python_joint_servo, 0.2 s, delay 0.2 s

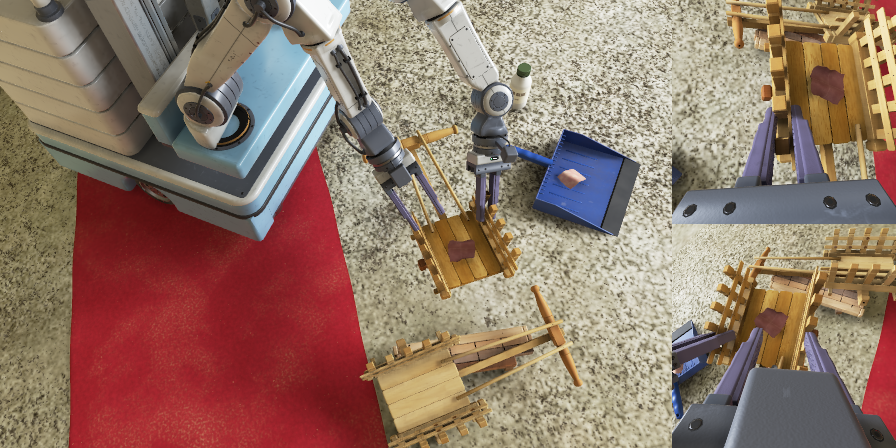R joints -8 29 135 41 -27 9, 735 -191 289, 62 -21 -75, -60 -75 -28, 48. L joints -16 60 79 64 32 100, 835 -99 215, 23 -56 -79, -72 -65 25, 16. Torso joints 72. Camera 918 -748 1279, -30 41 -86, 90 43 -11
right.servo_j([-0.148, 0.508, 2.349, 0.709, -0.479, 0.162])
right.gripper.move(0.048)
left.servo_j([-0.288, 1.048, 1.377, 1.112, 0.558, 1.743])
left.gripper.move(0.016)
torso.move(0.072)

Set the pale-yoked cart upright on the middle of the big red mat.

right.servo_j([-0.195, 0.500, 2.382, 0.986, -0.484, 0.078])
left.servo_j([-0.285, 1.048, 1.375, 1.109, 0.566, 1.749])
left.gripper.move(0.000)
